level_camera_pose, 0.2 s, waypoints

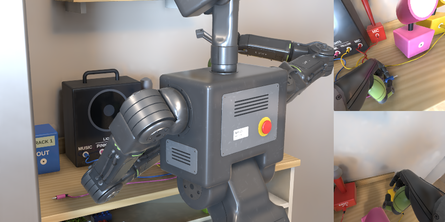R 142 353 1807, -39 90 22, 26 -12 96, 13, tips 17 27 107, 17 67 108, 6 43 74, -10 40 66, -21 39 59. L 60 629 1585, 34 92 19, 48 1 -88, 0, tips 18 -36 106, 19 -56 108, 7 -44 64, -10 -41 58, -22 -41 52. Base. Camera 627, 0 25 97, 100 0 0
R536588702461590522526488596013t500500500i500500500m500500500r500500500l500500500 L515657646534592519548501412000t500500500i500500500m500500500r500500500l500500500 B500500500

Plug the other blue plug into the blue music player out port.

R535588702461590522526488596013 L515655646t502476483i506524481m500500499r499499498l500500499
